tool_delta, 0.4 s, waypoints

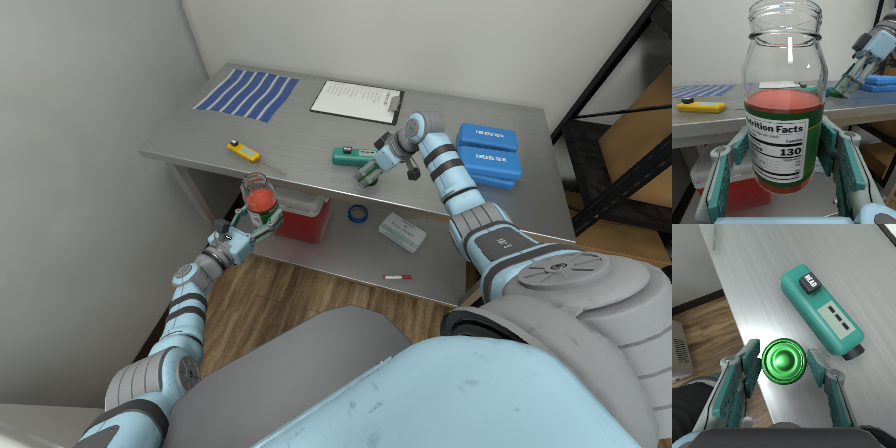R 91 551 562, -39 86 32, 64 0 76, 59. L -182 564 434, 48 11 87, 88 0 -48, 74. Camera 600, 0 82 57, 100 0 0

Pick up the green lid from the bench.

R455525495500500500491 L499499499500500500490
